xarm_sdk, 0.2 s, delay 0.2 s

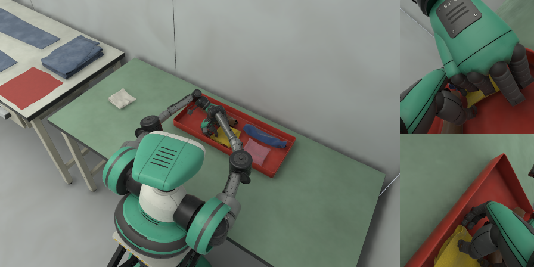R 613 116 29, 24 -37 -90, -1 92 -38, 28, tips 15 25 124, 24 68 125, 6 68 125, -10 40 66, -22 39 59. L 698 113 28, 14 -39 -91, 0 92 -39, 28, tips 15 -25 124, 23 -68 125, 6 -68 125, -10 -40 66, -21 -39 59. Base. Camera -324 -413 1274, 55 36 -76, 57 -82 3
right.set_servo_cartesian([613.3, 116.0, 28.6, -157.0, 12.7, -174.1])
right.set_gripper_position(247)
right.move_thumb(14.9, 25.3, 124.2)
right.move_index(23.9, 68.1, 125.3)
right.move_middle(6.2, 68.4, 125.3)
right.move_ring(-10.1, 40.0, 66.0)
right.move_little(-21.5, 39.0, 59.2)
left.set_servo_cartesian([698.5, 113.3, 28.4, -156.6, 7.2, -176.9])
left.set_gripper_position(248)
left.move_thumb(15.2, -25.3, 124.4)
left.move_index(23.4, -68.3, 125.3)
left.move_middle(6.3, -68.4, 125.4)
left.move_ring(-9.6, -40.1, 65.9)
left.move_little(-21.4, -38.8, 59.3)
base.move(0.0, 0.0, 0.0)

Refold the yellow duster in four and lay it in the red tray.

right.set_servo_cartesian([612.6, 118.1, 28.1, -157.0, 12.7, -174.1])
right.set_gripper_position(248)
right.move_thumb(14.9, 25.4, 124.2)
right.move_index(24.2, 68.7, 125.4)
right.move_middle(6.2, 68.3, 125.4)
right.move_ring(-10.3, 40.1, 65.1)
right.move_little(-21.3, 38.8, 59.5)
left.set_servo_cartesian([698.2, 115.4, 28.8, -156.6, 7.2, -176.9])
left.set_gripper_position(250)
left.move_thumb(15.1, -25.1, 124.4)
left.move_index(23.3, -69.0, 125.4)
left.move_middle(6.3, -68.3, 125.5)
left.move_ring(-9.6, -40.0, 65.9)
left.move_little(-20.8, -38.9, 58.6)
base.move(-0.1, 0.1, 0.0)
